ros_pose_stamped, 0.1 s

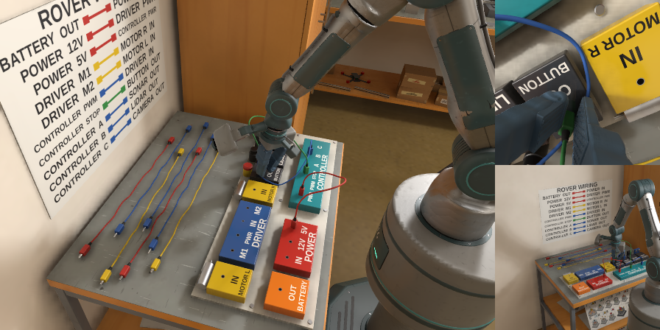R 513 -65 50, 14 -8 -99, 71 70 4, 11. Base. Camera 391 710 726, 16 -75 -65, -97 -25 5
pose: {position: {x: 0.5128, y: -0.0647, z: 0.0504}, orientation: {x: 0.385, y: 0.919, z: -0.012, w: 0.079}}
gripper: {position: 0.0113}
base: {forward: 0.0000, left: 0.0000, turn_left: 0.000}

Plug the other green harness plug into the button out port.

pose: {position: {x: 0.5131, y: -0.0649, z: 0.0489}, orientation: {x: 0.386, y: 0.920, z: -0.007, w: 0.072}}
gripper: {position: 0.0265}
base: {forward: 0.0002, left: 0.0000, turn_left: 0.000}
